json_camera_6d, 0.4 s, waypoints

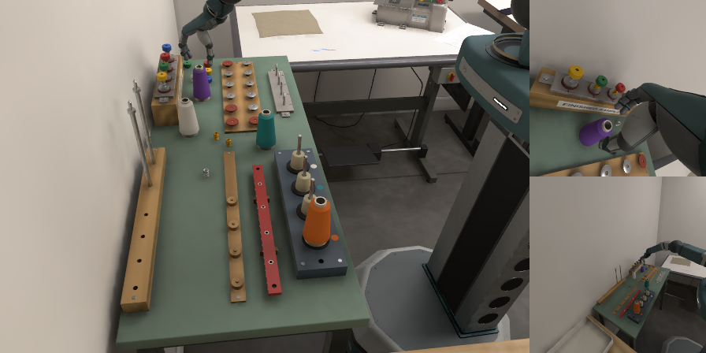R -191 -340 1199, 0 74 67, -88 -32 35, 62, tips 15 9 125, 22 86 125, 4 85 126. Base. Camera 1513, 0 -74 -67
{"arm": {"position": [-0.191, -0.340, 1.199], "rotation": [-0.473, 0.589, -0.655, -0.881, -0.318, 0.350], "gripper": 0.062, "thumb": [0.015, 0.009, 0.125], "index": [0.022, 0.086, 0.125], "middle": [0.004, 0.085, 0.126]}, "base": [0.000, 0.000, 0.000]}

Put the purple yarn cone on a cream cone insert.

{"arm": {"position": [-0.192, -0.303, 1.233], "rotation": [-0.473, 0.590, -0.655, -0.881, -0.318, 0.349], "gripper": 0.062, "thumb": [0.015, 0.009, 0.125], "index": [0.021, 0.086, 0.125], "middle": [0.004, 0.085, 0.126]}, "base": [0.000, 0.000, 0.000]}
